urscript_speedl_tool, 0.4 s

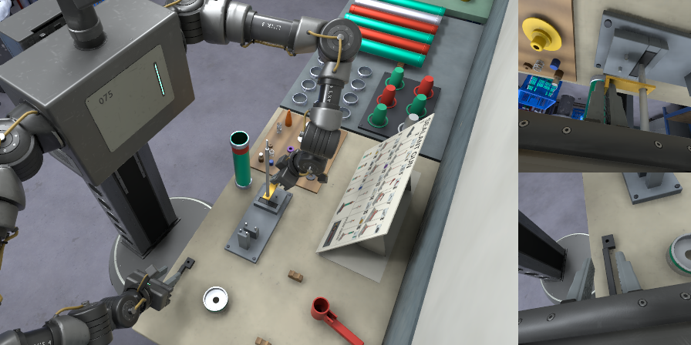R -266 1054 418, 35 64 68, 89 0 -45, 31. L 23 1027 705, -48 84 24, -46 0 -89, 4. Base. Camera 1109, -2 82 58, 100 2 0

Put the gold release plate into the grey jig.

speedl(in_tool([0.000, 0.000, 0.000, 0.00, 0.00, 0.00]), a=5) # right
rq_move(183) # right
speedl(in_tool([0.042, -0.001, 0.069, 0.00, -0.01, 0.00]), a=5) # left
rq_move(211) # left
set_base([0.000, 0.000, 0.000])
